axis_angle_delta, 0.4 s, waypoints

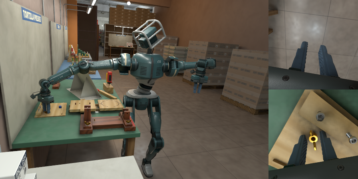R 221 -785 822, 1 2 -100, -58 -82 -2, 26. L 366 297 1043, -1 -1 -100, 2 100 -1, 23. Base. Camera 1473 -431 1387, -93 21 -29, 20 98 8

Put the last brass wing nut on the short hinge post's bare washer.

right position: 0.0 0.0 0.0; gripper: 1.0
left position: 0.0 0.0 0.0; rotation: 0.94 -0.07 0.34 0.1
base: 0.0 0.0 0.0
